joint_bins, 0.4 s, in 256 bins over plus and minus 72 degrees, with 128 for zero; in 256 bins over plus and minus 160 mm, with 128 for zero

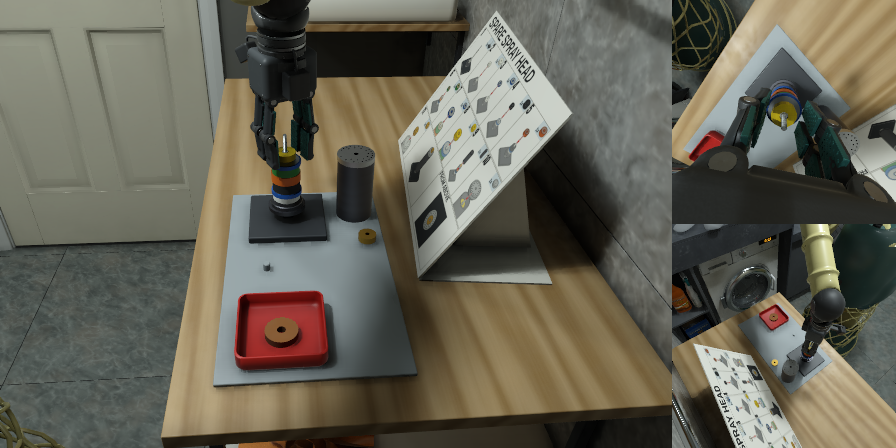R joints 140 -4 55 89 -33 -66 126, 643 242 139, 0 1 -100, 89 45 1, 43. Torso joints 424. Camera 644 -502 540, 8 80 -59, 100 -9 2

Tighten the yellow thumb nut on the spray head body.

123 131 134 128 120 124 101 98 129
